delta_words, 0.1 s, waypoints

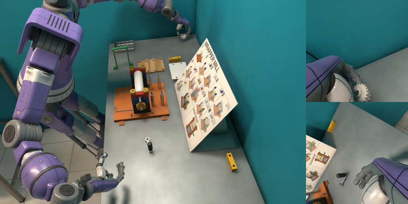R -195 746 455, 8 16 98, 65 74 -17, 50, tips 15 14 124, 23 80 125, 7 80 125, -10 40 66. L 132 839 1408, -4 100 0, -93 -4 -36, 30, tips 15 -23 124, 25 -69 125, 4 -67 125, -10 -41 58. Base. Camera 878, -5 71 70, 100 7 0

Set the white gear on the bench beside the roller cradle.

R down 1 tipaway 0 close 1t500499500i500500500m500501500r500500500 L left 42 up 11 near 54 cw 17 tipleft 10 close 16t505458481i496524492m501520491r500499498 B500500500
